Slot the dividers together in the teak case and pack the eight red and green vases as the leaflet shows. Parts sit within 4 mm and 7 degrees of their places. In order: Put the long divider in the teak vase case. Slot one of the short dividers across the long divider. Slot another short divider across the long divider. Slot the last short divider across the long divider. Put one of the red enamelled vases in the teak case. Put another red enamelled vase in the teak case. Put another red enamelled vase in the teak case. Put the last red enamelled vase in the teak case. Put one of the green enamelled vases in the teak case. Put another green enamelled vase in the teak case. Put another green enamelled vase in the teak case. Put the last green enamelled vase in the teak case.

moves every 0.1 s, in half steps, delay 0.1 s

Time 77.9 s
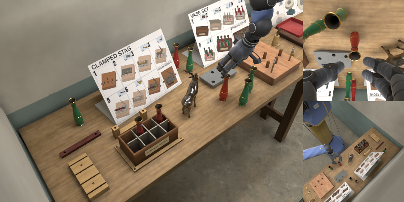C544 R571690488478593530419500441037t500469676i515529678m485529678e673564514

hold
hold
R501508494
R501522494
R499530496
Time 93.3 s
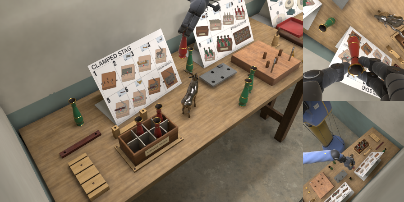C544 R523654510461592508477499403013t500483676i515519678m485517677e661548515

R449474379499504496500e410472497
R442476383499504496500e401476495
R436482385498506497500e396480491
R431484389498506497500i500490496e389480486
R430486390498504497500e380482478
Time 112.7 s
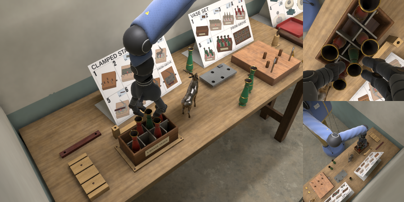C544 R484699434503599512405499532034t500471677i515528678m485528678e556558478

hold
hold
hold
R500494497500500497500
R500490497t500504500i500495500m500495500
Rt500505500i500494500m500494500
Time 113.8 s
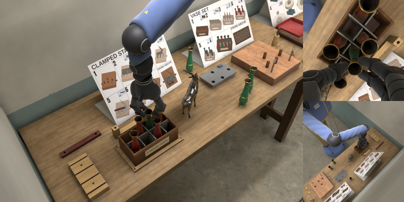C544 R484698434504599512405500532018t500479677i515519679m485519679e556558478

Rt500503499i500498499m500497499
Rt500507498i500496498m500495498
Rt500508498
Ri500496498
Ri500494498m500494498
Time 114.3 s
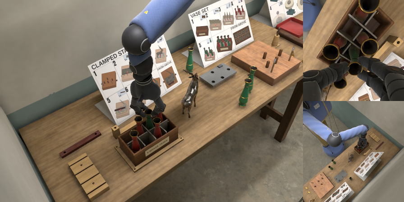C544 R484698434504599512405500532015t500480677i515518678m485518678e556558478

R500496497
R500492497
R500488497498500501500
R502486496497500502500
R504490495495500504500
R504494495495500504500
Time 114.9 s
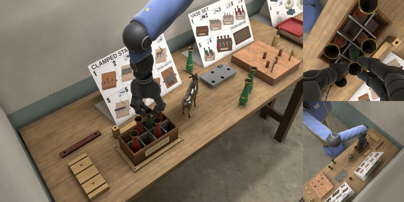C544 R484697434503599511405499532015t500480677i515518678m485518678e557557479

hold
R501494494t500508497i500494498m500494498
Rt500509497i500493498m500493498
Ri500492497
hold
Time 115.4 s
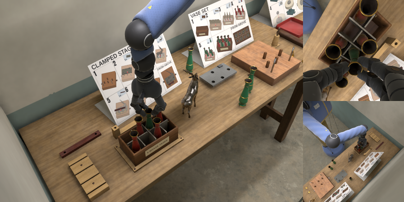C544 R484696433502600509405499532014t500480677i515518678m485518678e559557481

R502498499499500498500
R499504498
R497508500500500497500
R499508498
R500504497
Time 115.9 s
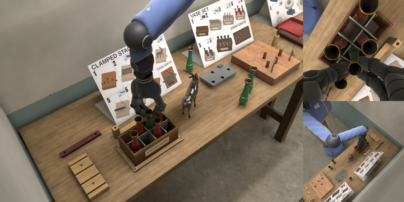C544 R484698433503600508405500532014t500481677i515517678m485517678e558558480

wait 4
Rt500506497i500495498m500495498
Rt500502499i500498499m500498499
Rt500499500i500501500m500501500
Rt500498500i500502500m500502500
Rt500497500i500503500m500504500
Rt500496500i500504500m500505500
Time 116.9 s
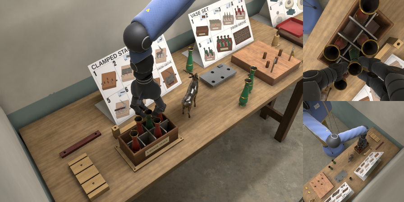C544 R484699433503600509405500532017t500479677i515519678m485518678e558559480

Rt500492500i500509500m500510500
Rt500494500i500507500m500507500
hold
hold
hold
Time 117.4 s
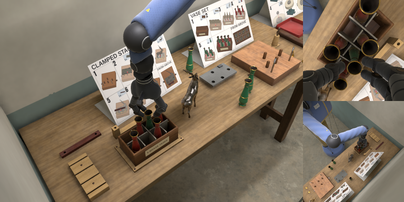C544 R484699433503600509405500532034t500471677i515527678m485528678e558559480

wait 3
R500480497
R500460497
R500444500500498500500e508462504
R503436508500496500500t500498500i500502500m500502500
R504424529503492500500
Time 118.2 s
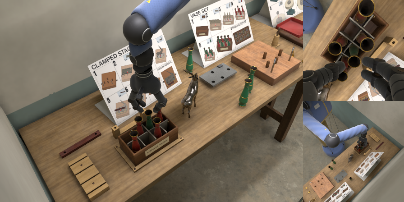C544 R484690434503600509405500531034t500471677i515528678m485528678e559554481

R508418554504486502500
R515426579505480504500e551446531
R526440601507476502500e563450537
R533456610510472503500e575458543
R538470614510472503500e579476545
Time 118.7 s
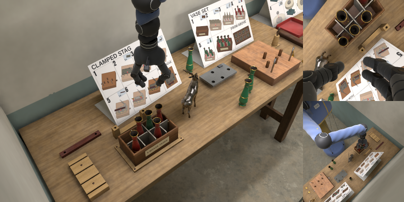C544 R488672454498599513401496514038t500469677i515529678m485529678e572539488

R542482616511472504500e585482546
R549492615510474503500e585488543
R554498612511474504500e590494543
R559504611512474503500e590500540
R563508610512472503500e590506537
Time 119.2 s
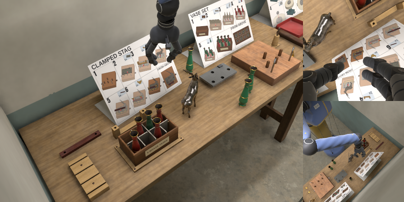C544 R500670485490597520401493488038t500469677i515529678m485530678e595534500

R565510606511472502500e591508534
R567514605513474500500e595514533
R568518604514474502500e592518529
R569522601514474502500e595522526
R569522598514474502500
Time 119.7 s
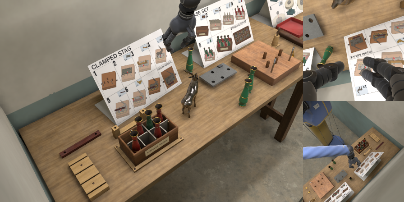C544 R517675515483595527407494463038t500469677i515529678m485530678e620535509

R569528595516476501500e608562527
R567534592514476499500e618598527
R557544579510482500500e607610519
R545550564508488501500e576592511
R526546535e538560504
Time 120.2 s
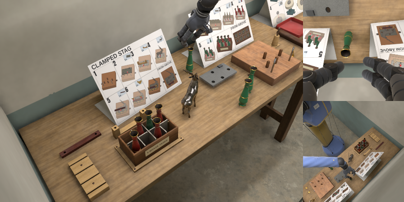C544 R533685539477592532417499445038t500469677i515529678m485530678e648552516

R510534513504498502500
R500518500
hold
hold
R500496497500500500500
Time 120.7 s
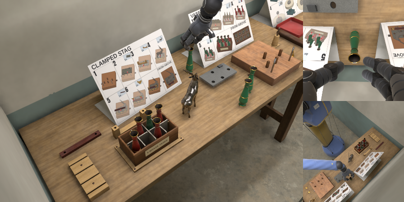C544 R536692543476591534418500443038t500469677i515529678m485530678e653560516

R500498497
R500506497
R499518498
R499528498
R499532496502498499500t500503500i500496500m500496500
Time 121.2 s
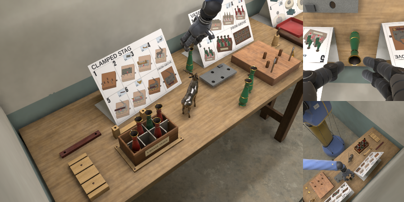C544 R536695544476591534418500443038t500469677i515529678m485530678e652561516

R499528496t500512500i500488500m500487500
R500522497t500512500i500488500
R502512496t500512500i500487500m500487500
Rt500500499i500500499m500499499e493500500
Rt500501498i500499498m500499498
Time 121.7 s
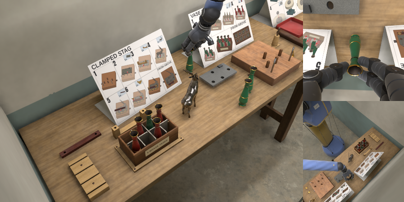C544 R536702544476591534418500443015t500480677i515518679m485517679e650565516

Rt500505496i500498497m500498497
hold
Rt500507498i500495499m500495499
Rt500503500i500497500m500498500
hold
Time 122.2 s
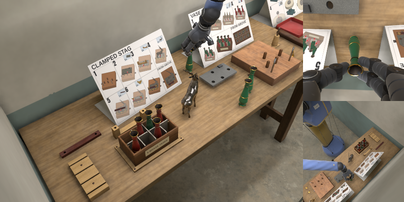C544 R536702543476591534418500443014t500481675i515519677m485517677e649564516

Ri500496499m500497499
Rt500504499
hold
Ri500496499
R500488497
R500470497
R500446493
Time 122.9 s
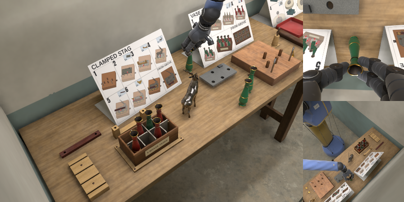C544 R536701543476591534418500443014t500481676i515518678m485517678e649564516

R501418482500502500500
R497402460498504501500t500505498i500495498m500496499e510462500
R491402434497506500500t500506498i500494498m500495499e496456498
R481414412498508497500t500507498i500493498
R469426398498510497500
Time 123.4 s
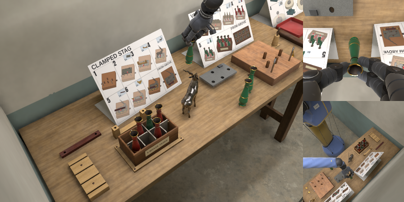C544 R535682536476591534417499444014t500481676i515518678m485517678e653555516

R458438394496512498500m500495498e429472496
R449444393496512498500e411466492
R442448393498512497500e398466487
R438452394498512497500e388470481
R432454396496512498500e384472475
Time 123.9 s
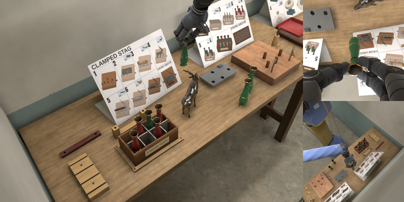C544 R526667512480592534412498452013t500481676i515518678m485516678e635546514

R426456398496512498500e383474471
R424458399496512498500e380474463
R423462401498512497500e381478459
R421462402499512498500e385480454
R421464402499512498500e390482450
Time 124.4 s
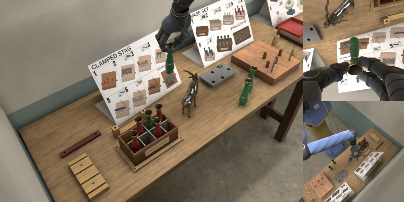C544 R505655484486593533407499463013t500481676i515518678m485516677e604538505

R423468405497512500500e391480442
R426472405497510500500e395456431
R430476407499510498500e399458426
R427478403499510498500e402478426
R429486399497510500500e404488422
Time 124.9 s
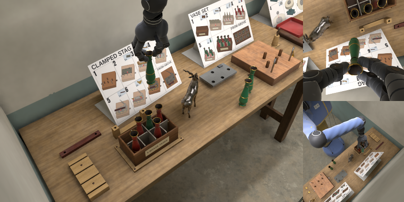C544 R485648459490594533404499473013t500481676i515518678m485516677e575529488

R434494399497510500500e407476413
R441504399500510500500e411480409
R447520397500510500500e415482404
R456536398497510500500e420504410
R468552414498510501500e432504416
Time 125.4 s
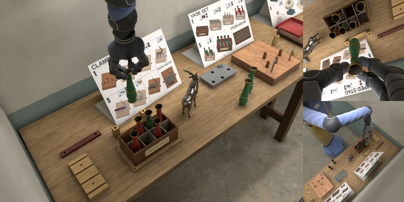C544 R468650433495594533401500483013t500481676i515518678m485516677e550523464

R482568433498508501500e443522435
R491574454498504501500e458544461
R497578472498502501500e468560481
R500564487t500507497i500493497m500497499
R501542494
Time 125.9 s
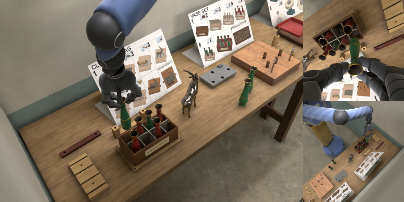C544 R463668417497595532401501489013t500481676i515518678m485516677e536530448

R504520495
R504504495500500500500
hold
hold
R500510497498504501500
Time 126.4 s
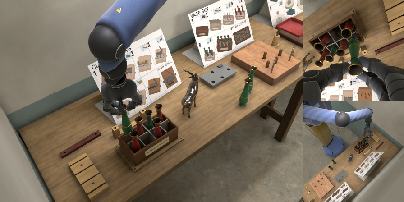C544 R463674417497595532401501489013t500482676i515518678m485516677e535534448

R499524498498508501500
R499532498498506501500
R500534497
R502538496500502500500e490530493
R502544496
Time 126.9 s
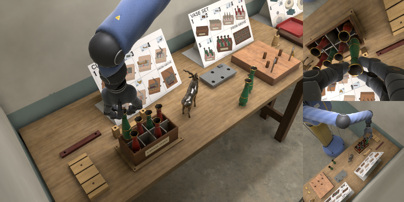C544 R463681417498595531400500493013t500482676i515518678m485516677e534540449

R502552496
R502558496
R502550499
R502536499e492528493
R500516497
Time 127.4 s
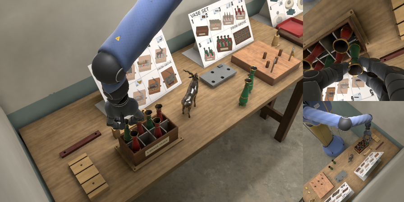C544 R463695417498595531400500494013t500482676i515518678m485516677e532550447

hold
hold
hold
R502502499
R502508499
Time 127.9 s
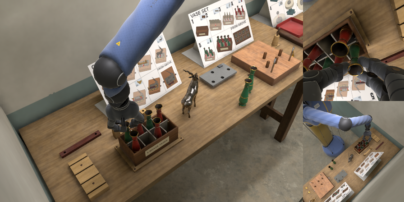C544 R463698417498595531400500494013t500482676i515518678m485516677e531551447

R502508499
R500504497501500502500
hold
R502498496
hold
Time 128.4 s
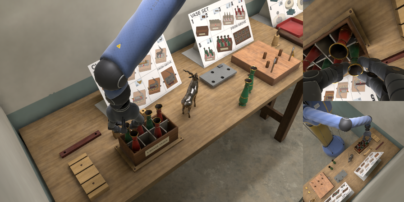C544 R463700417497595531400499494013t500482676i515518678m485516677e531553447

hold
Rt500505498i500494498m500497499
Rt500502500i500498500m500499500
Rt500499500i500501500m500501500
Rt500498500i500502500m500502500
Rt500497500i500504500m500504500
Rt500496500i500505500m500505500
Rt500492500i500507500m500509500
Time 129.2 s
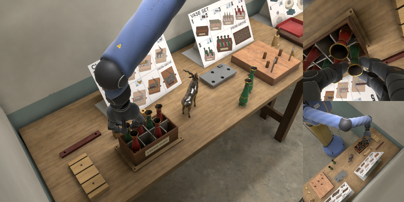C544 R463700417497595531400499494017t500479676i515520678m485518678e531553447

Ri500506500
hold
hold
hold
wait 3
R501480494
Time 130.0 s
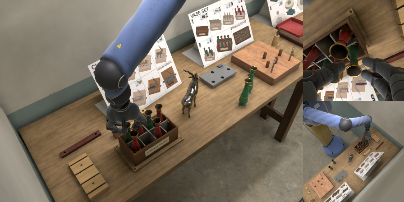C544 R463700417497595531400499494033t500471676i515527678m485527678e531553447

R502460489
R505442486
R512434486t500498500i500502500m500502500e510458507
R533424490500498500500e519442516
R558420494500496500500
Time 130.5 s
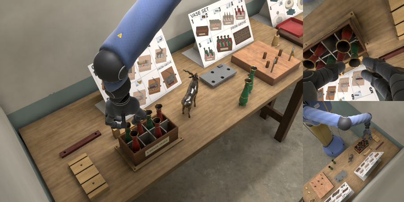C544 R464689415497595531400499494034t500471676i515528678m485528678e533546448

R586428505502496499500
R606442518502494499500
R617458529500494497500e563454563
R619470535500494497500
R618478541502494499500
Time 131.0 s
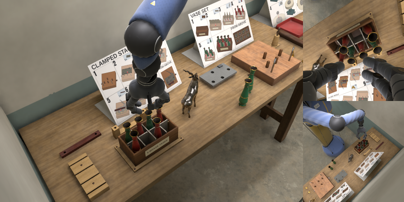C544 R487673418495595532401498489037t500470676i515529678m485529678e546529461

R618484547502494499500e575480569
R619490551502494496500e576484568
R615492553502494496500e581488567
R613496557502494499500e589492568
R613498560502494499500e597496569
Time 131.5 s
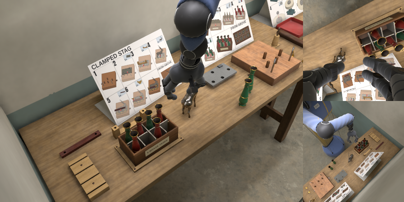C544 R518669432493594532402498482037t500470676i515529678m485529678e566523479

R611502564503494498500e601506571
R608504567503492498500e610508570
R606508568502494499500e621514567
R605510569502494499500e635520566
R599512568502494499500e641526561
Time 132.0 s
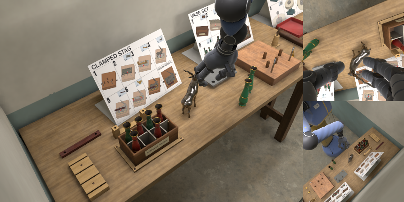C544 R547670450490594533403498476037t500470676i515529678m485529678e594523497

R593514570504494499500e649530558
R586516568504494499500e648532546
R583518563503494500500e648524534
R579520561502496499500e646526525
R573520560502496499500e656538520
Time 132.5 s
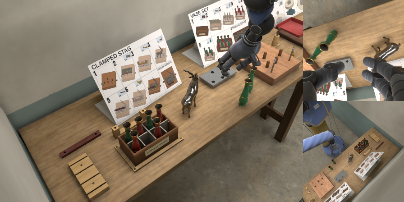C544 R571675469488593534405499470037t500470676i515529678m485529678e632530510

R569524558503496500500e661550514
R565526556503496500500
R562528556503496500500
R559528555503496500500
R561532554503496500500
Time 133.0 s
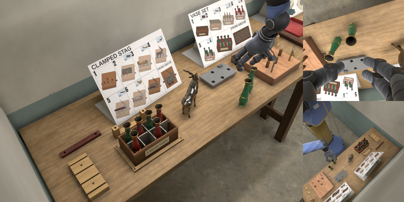C544 R589682485487593534406499466037t500470676i515529678m485529678e671541513

R562536556e655578466
R549532545503498500500e628572464
R534522532e590558473
R515510514e550534483
Re527518490
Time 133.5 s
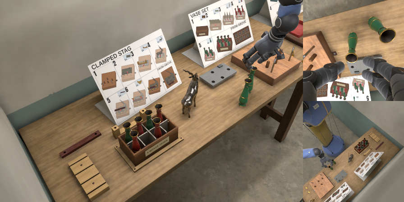C544 R603691499486593535407500464037t500470676i515529678m485529678e703558506

hold
hold
R500508497
R502520496e504514502
R502530496e504522499
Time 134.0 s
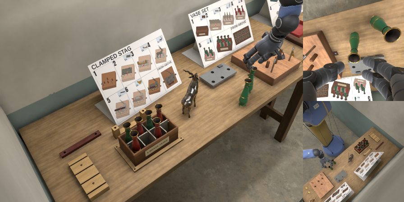C544 R603692500486593535407500464037t500470676i515529678m485529678e705560506

R499530496t500503500i500496500m500496500e507526500
R499526496500500500500t500510500i500488500m500489500e506522501
R500520497t500510500m500489500e508518497
R500510497t500511501i500488500m500488500
Rt500498501i500495500m500501500
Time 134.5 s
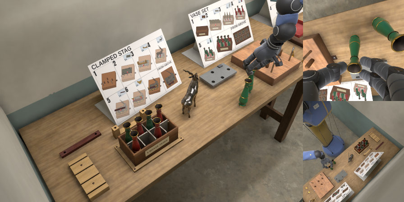C544 R604700499487593535407500464022t500477676i515521678m485522678e703564507

Rt500500499i500499500m500499500
Rt500504498i500498499m500497499
Rt500509497i500497498m500494498
Rt500506499i500498499m500496499
Rt500505498i500497498m500496498
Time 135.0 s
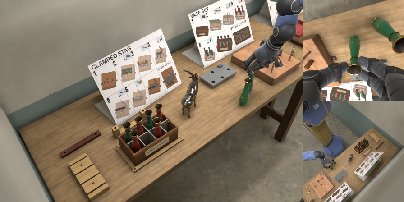C544 R604701499486593535407500464017t500479676i515517678m485519678e703565506

Ri500496498
hold
Ri500496499m500497499
hold
R499494496
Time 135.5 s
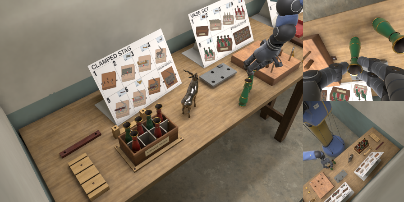C544 R604701499486593535407500464016t500479676i515518678m485518677e703565506

hold
hold
hold
R500478497
R498456497e529506488
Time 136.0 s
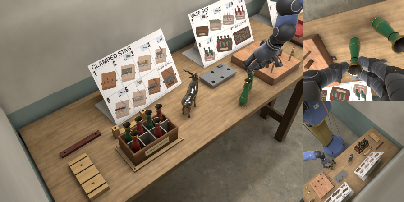C544 R604701499486593535407500464016t500480676i515518678m485518678e703565506

R484432495499498498500e523514490
R466420491499492498500e503502498
R433420478496482495500t500506498i500495498m500496499e457486520
R406428465497472492500t500507498i500494498e416476531
R394440449496464491500m500495499e396472535
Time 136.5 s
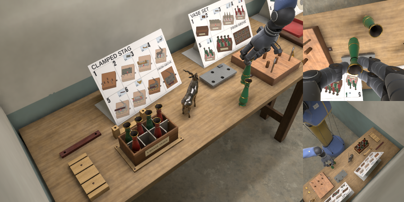C544 R594683496485594532411500455015t500480676i515517678m485518678e702564507

R396446438495462494500t500507498i500493498e397470530
R403452425495460494500e400468523
R409454419495460494500e399470519
R411456415495460496500e397470513
R412460413495462496500e404472509
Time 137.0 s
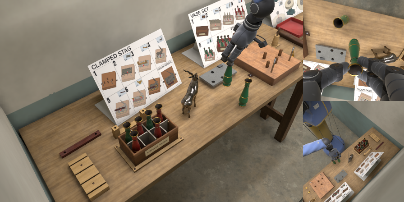C544 R567671479481596522432503427014t500481676i515517678m485517678e672556514

R414462412496460498500e405476504
R414466409496460498500e402478499
R414468409496460501500e405482494
R413468411496460501500e408482491
R409472413497460502500e408484487
